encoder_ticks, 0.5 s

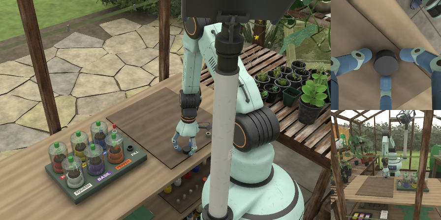R joints 14 42 130 22 8 -141, 323 -76 27, -6 5 -100, -25 97 7, 47, tips 0 -32 147, 28 15 146, -27 16 147. Torso joints 320. Base. Camera -423 753 1076, 58 -55 -60, -68 -73 1
2210,2529,3529,2296,2143,447,47,0,-32,147,28,15,146,-27,16,147,320,0,0,2048

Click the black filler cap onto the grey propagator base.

2211,2528,3531,2314,2142,429,37,0,-27,147,24,13,146,-22,13,147,320,0,0,2048
